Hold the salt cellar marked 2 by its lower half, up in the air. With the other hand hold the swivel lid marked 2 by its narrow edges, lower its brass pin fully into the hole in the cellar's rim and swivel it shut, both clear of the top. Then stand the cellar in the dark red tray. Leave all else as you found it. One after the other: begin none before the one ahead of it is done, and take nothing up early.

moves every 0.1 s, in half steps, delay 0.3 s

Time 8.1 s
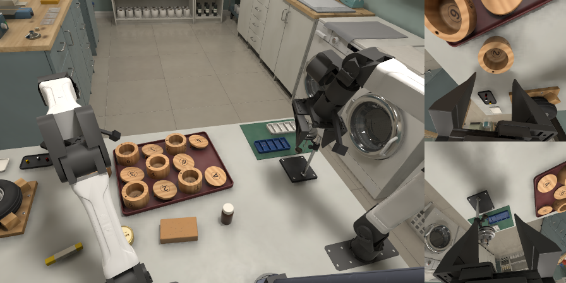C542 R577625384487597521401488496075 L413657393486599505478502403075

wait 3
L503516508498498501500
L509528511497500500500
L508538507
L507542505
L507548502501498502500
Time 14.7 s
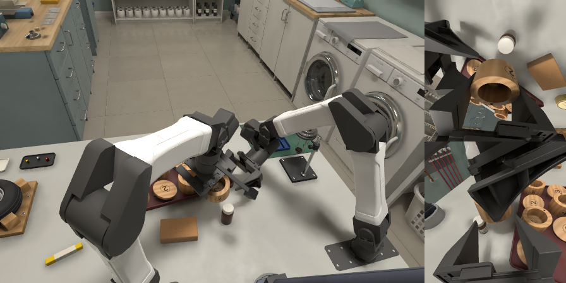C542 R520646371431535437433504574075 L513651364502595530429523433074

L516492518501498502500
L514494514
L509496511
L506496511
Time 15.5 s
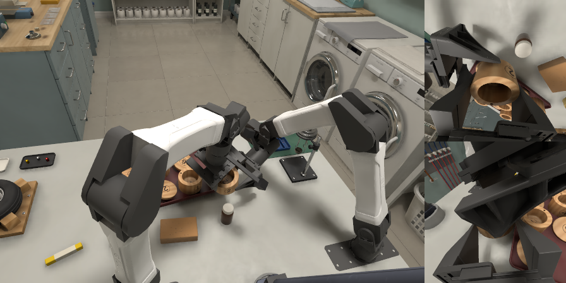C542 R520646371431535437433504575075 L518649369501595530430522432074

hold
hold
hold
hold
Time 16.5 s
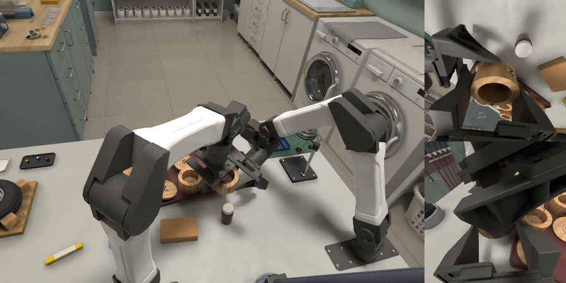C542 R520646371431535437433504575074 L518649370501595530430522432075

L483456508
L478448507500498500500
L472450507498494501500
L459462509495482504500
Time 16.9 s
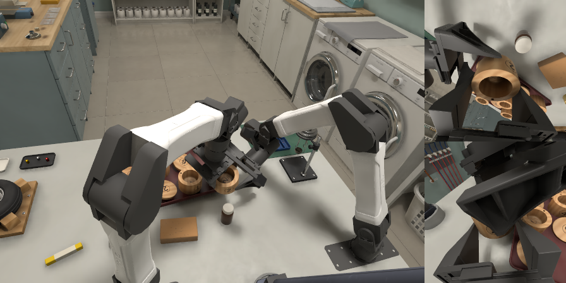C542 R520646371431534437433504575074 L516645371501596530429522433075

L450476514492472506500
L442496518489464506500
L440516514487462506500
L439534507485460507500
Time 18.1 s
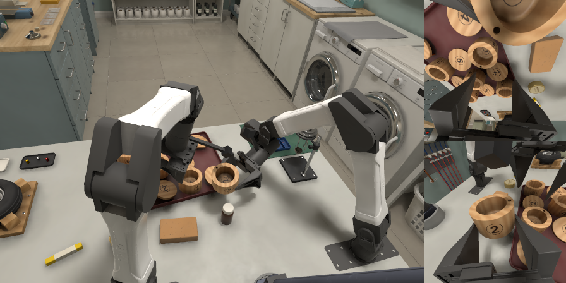C542 R520646371431534437433504575074 L487649375482598503482499402075

L440528492488458504500
L449526494491464505500
L462522497492472503500
L476514499494482502500
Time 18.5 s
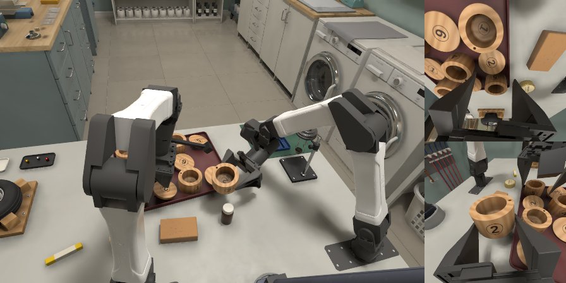C542 R520646371431534437433504575074 L475654374480598490510491401075

L484508500497488502500
hold
hold
hold
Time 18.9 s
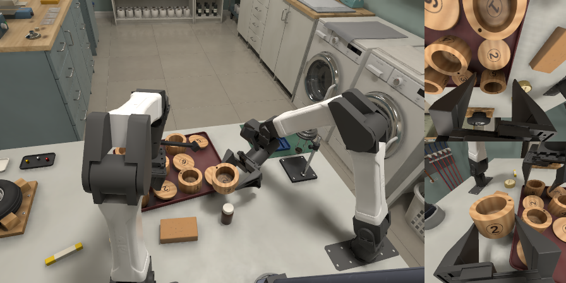C542 R520646371431534437433504575074 L470657374481597484522488403075

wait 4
L500510503499506498500
L501518507499510496500
L502526509501512494500
L501530507499508496500
L500534503500506497500
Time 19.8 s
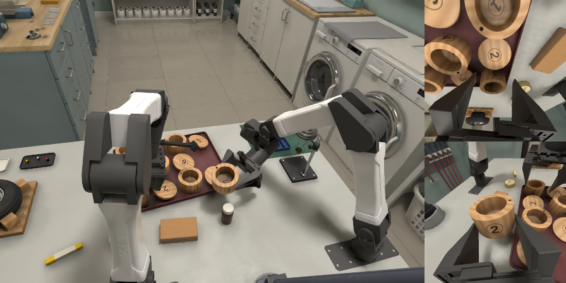C542 R520646371431534437433504575074 L470658374481597484522488403075

L501536502
L502536499
L502532499
L502526499
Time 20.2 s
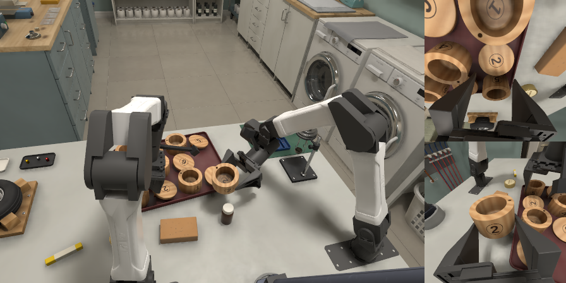C542 R520646371431534437433504575074 L470663375482597485517488402075

L500518500
L499512498
hold
hold
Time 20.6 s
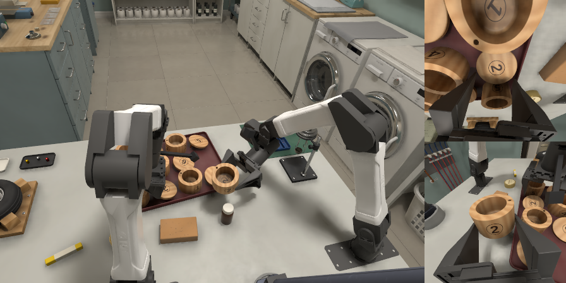C542 R520646371431534437433504575074 L470668375482597485517488402075

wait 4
L504500502498500501500
L507498502498498501500
L508498504498496501500
L511500504
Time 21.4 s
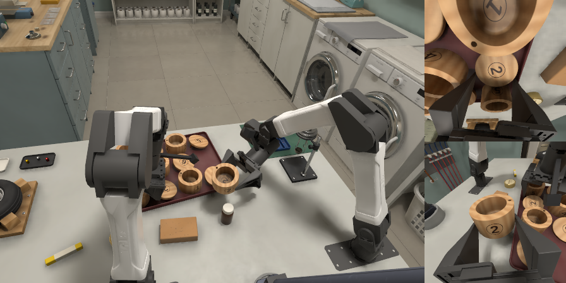C542 R520646371431534437433504575074 L469670375482597485517488402075

L514502504
L515504503500498500500
L514504502
L514504502
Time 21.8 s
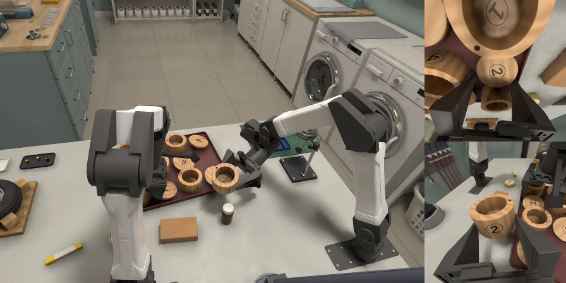C542 R520646371431534437433504575074 L471669375482597484518487402075

L511502501
L510502503
hold
hold
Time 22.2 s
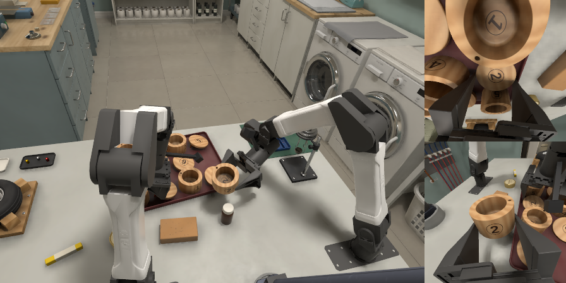C542 R520646371431534437433504575074 L474670376482597484518487403075

L503500500
L503500500500498500494
hold
hold
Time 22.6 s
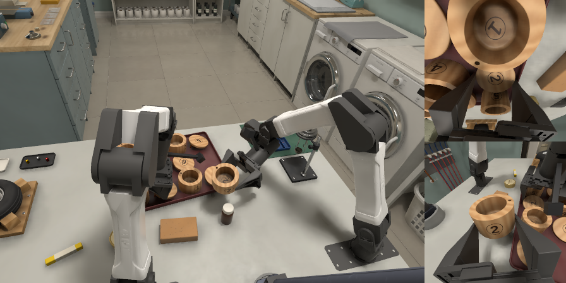C542 R520646371431534437433504575074 L474670376482597484518487403075

L503500500499500498504
hold
hold
hold
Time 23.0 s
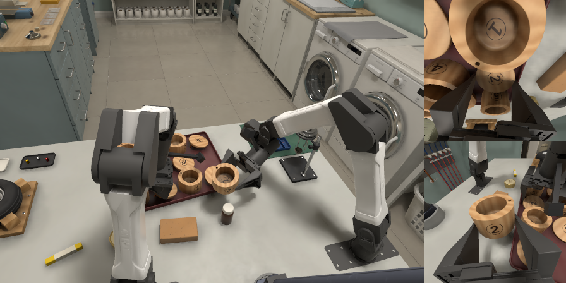C542 R520646371431534437433504575074 L475670376482597484519487403074

L502500499500500500510
hold
L498500497499500498500
L493500495498502497500
L491500495496502495500
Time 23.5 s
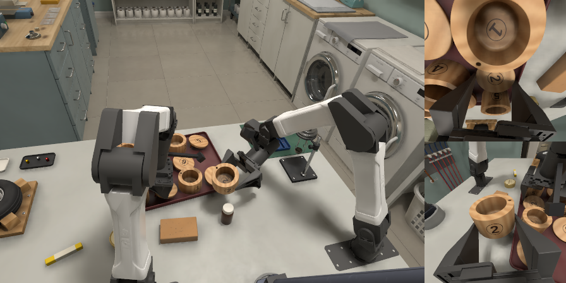C542 R520646371431534437433504575074 L475670376482597484519488403075

L491500495496500495500
hold
L504502499498498497500
L508502501497496500500
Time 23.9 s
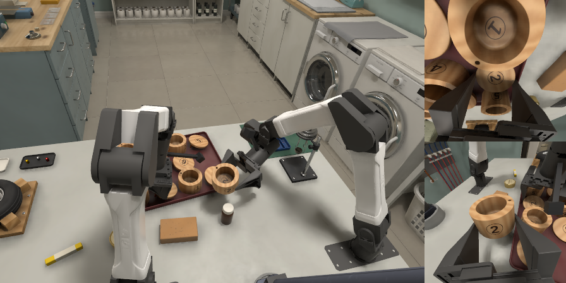C542 R520646371431534437433504575074 L474670376483597483518487403075

L508502501
L507502502500498500500
L506502501
hold
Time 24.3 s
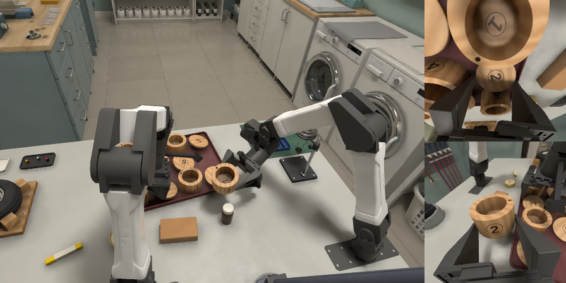C542 R520646371431534436433504575074 L474670376484597481520485403075

hold
L501500502500500500494
hold
hold
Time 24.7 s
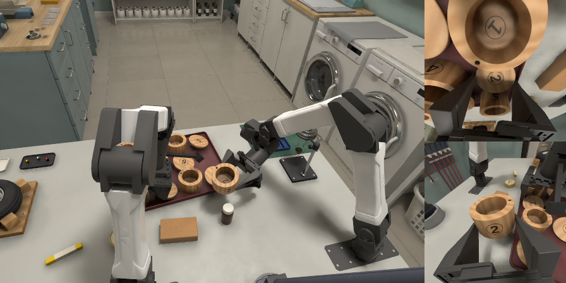C542 R520646371431534436433504575074 L474670376484597481520485403075

L501500502500498500504
hold
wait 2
L501492502502500499500
L500480503
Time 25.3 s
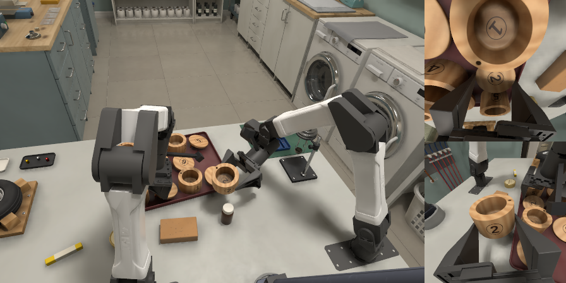C542 R520646371431534436433504575074 L474670376484597482520485403074

L500464500
L502452499
L506442498503506498500
L513436500505510496500
L522426503509514495500
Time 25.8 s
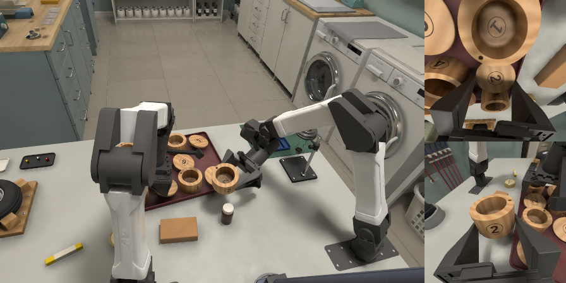C542 R520646371431534436433504575074 L474665376485597482520486403074

L535420505515518493500
L549418507520522489500
L562418507521526488500
L572418504523530487500
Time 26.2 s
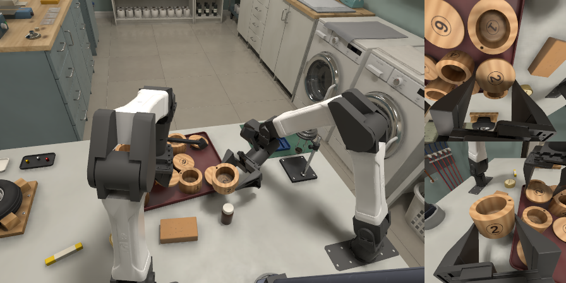C542 R520646371431534436433504575074 L478652377486598489512491401074

L577418500523532484500
L581426492520534484500
L584436484518536484500
L594452477512536483500
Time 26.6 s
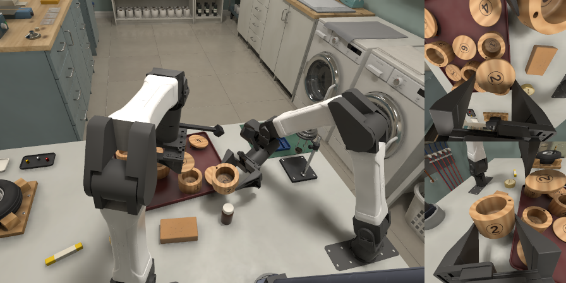C542 R520646371431534436433504575074 L489639379492600504497504400074

L601466476508536484500
L592480478503532488500
L578494482500526490500
L553502486499518493500
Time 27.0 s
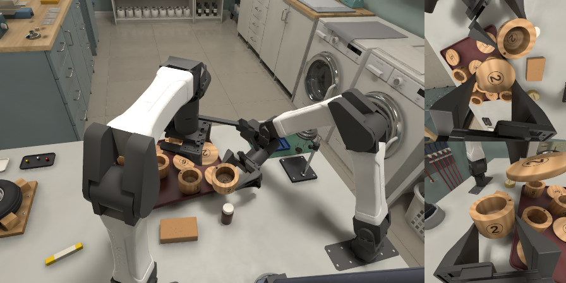C542 R520646371431534436433504575074 L505629376506599514476515404074

L532502492499512496500
hold
hold
L503500500
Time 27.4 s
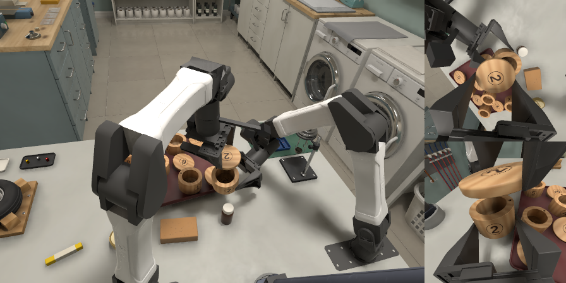C542 R520646371431534436433504575074 L518627372513598513462517409074

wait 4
L503504500502496499500
L501506502502492499500
L498512501502492499500
L498514501502492499500
L501516502
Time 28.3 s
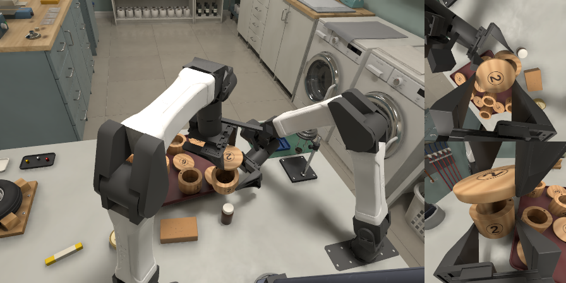C542 R520646371431534436433504575074 L519628372513598513463517409074

L501512504502494499500
L501508504
hold
hold
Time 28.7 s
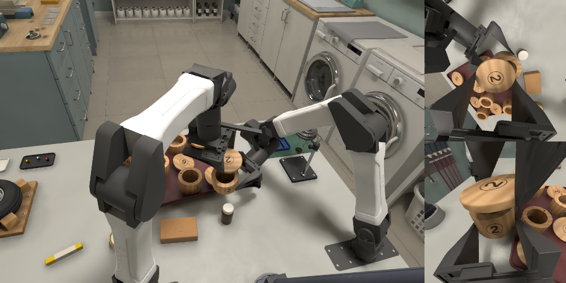C542 R520646371431534436433504575074 L518631372513598514466517407074

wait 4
L501504502501502502500
L501508502501506502500
L501508504501506502500
L501506504501506502500
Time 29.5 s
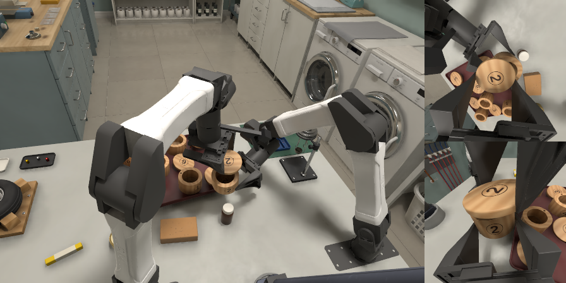C542 R520646371431534436433504575074 L518632372513598514468517407074

L501506504
L502506506
L502508506500502500500
L501508504
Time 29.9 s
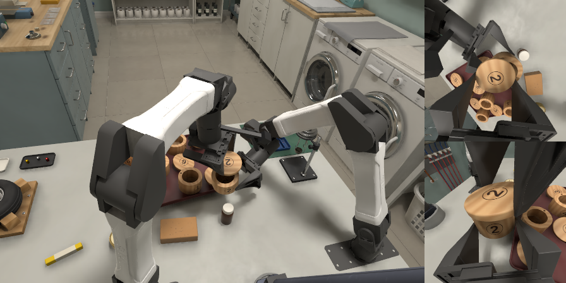C542 R520646371431534436433504575074 L519633372513598513465517408074

L501510504
L501512504
L501512504502502499500
L500510503503502498500
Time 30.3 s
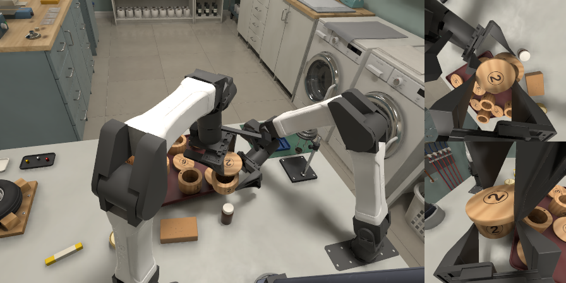C542 R520647371431535437433504575074 L519634373513598513464517408074

L500512503502500496500
L500512503502500496500
L500512503502500496500
L500510500
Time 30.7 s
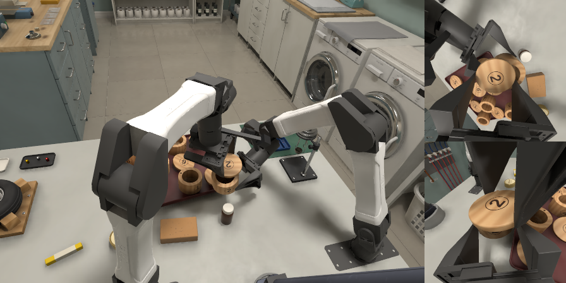C542 R520647371431535437433504575074 L519636373513598513464517409074

R499496498498500501500
L498506501502500499500
hold
hold
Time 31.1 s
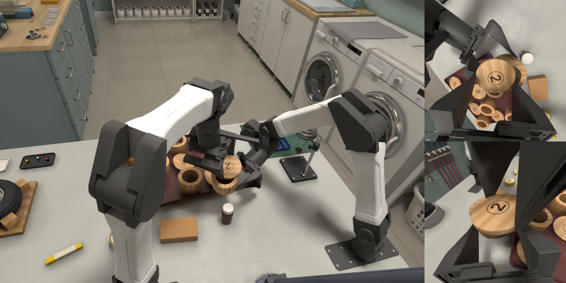C542 R520647371431536437433504575074 L519638374516598514464519409074

hold
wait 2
L500502497501510504500
L501504494502520506500
L499506493503530508500
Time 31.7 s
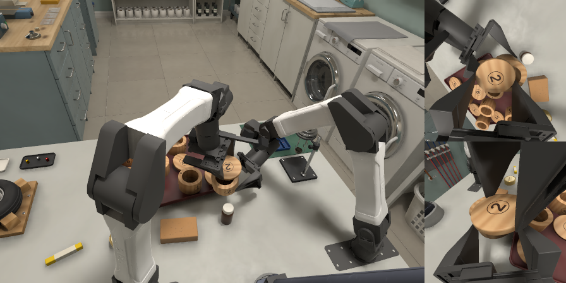C542 R520648371432537437433504574074 L519639374516598515465520409074

L498506491505538509500
L497506490506542511500
L497506490506542511500
L495506491507542509500
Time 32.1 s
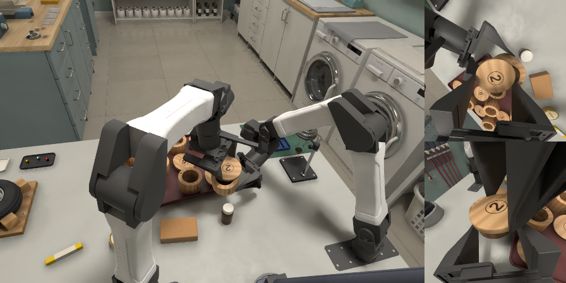C542 R520648371432537437433504574074 L519639372516598514449520416074

L495506491507544509500
L495506491506544511500
L495506491506544511500
L494506492506542508500
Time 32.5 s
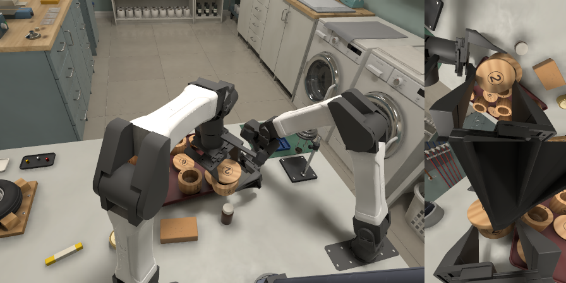C542 R520648371432537437433504574074 L519640370515598514428521434074

L495506494506540508500
L495504494506536508500
L496504495505530506500
L496504498504522505500
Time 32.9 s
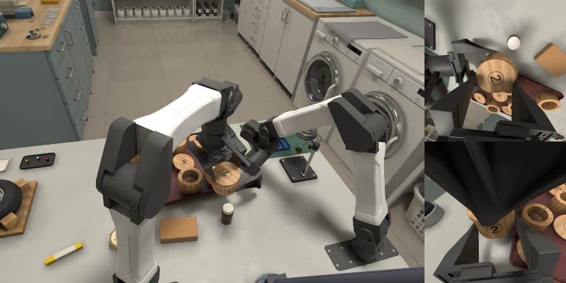C542 R520648371432537437433504574074 L518640369514598514414519453074

L497502500502514503500
hold
hold
hold
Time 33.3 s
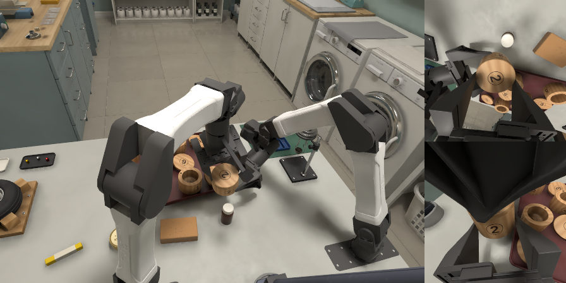C542 R520648371432537437433504574074 L518640368513598515407517467074

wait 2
L500502500501504502510
L500500500500502503500
L499496498498500501500
L498492497
L496488501
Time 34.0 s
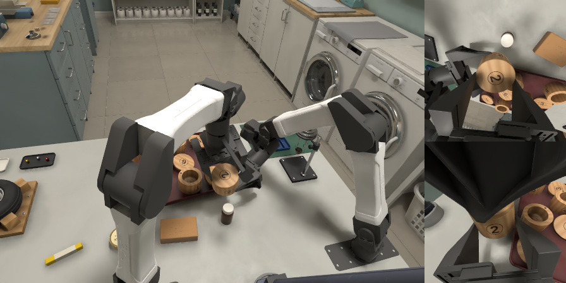C542 R520648371432537437433504574074 L518640368513598515407517468075

L494484505
L494486515502498496500
L491492525505494493500
L494502528505488493500
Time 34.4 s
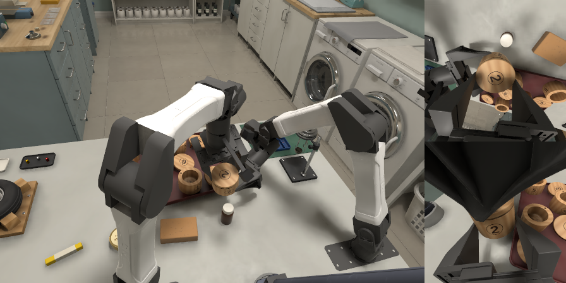C542 R520648371432537437433504574074 L517639368512598514407516468075

L496512524505486493500
L499524518504486492500
L501534514502490493500
L505536509
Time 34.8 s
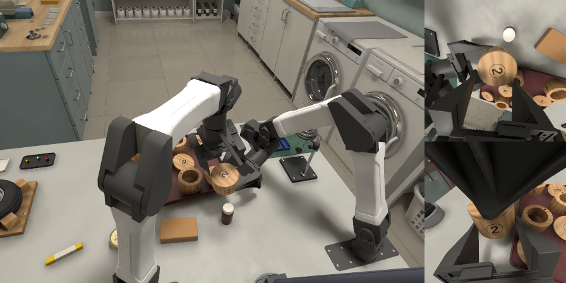C542 R520647371431536437433504574074 L516638372515597517409520463075

L508534504500498500500
L508526501
L504518502
hold
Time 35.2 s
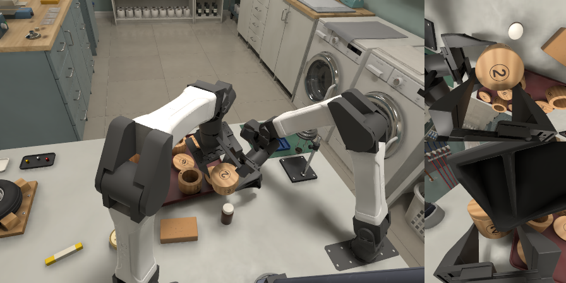C542 R520647371431536437433504574074 L516644374516597519412523459075

hold
hold
hold
hold
